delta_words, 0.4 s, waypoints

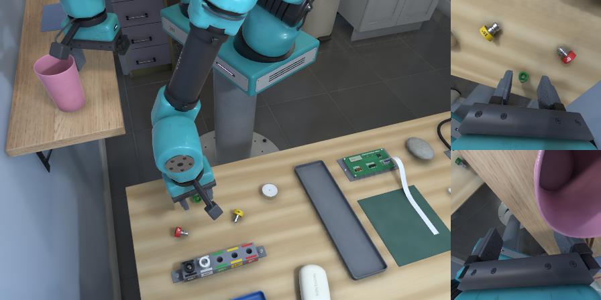R -257 446 616, 0 100 0, -99 0 11, 94. L -63 657 420, 11 99 9, -92 14 -38, 47. Camera 717, 0 76 64, 100 0 0

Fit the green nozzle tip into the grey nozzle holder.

R right 0 L right 1 down 5 away 1 tipaway 0
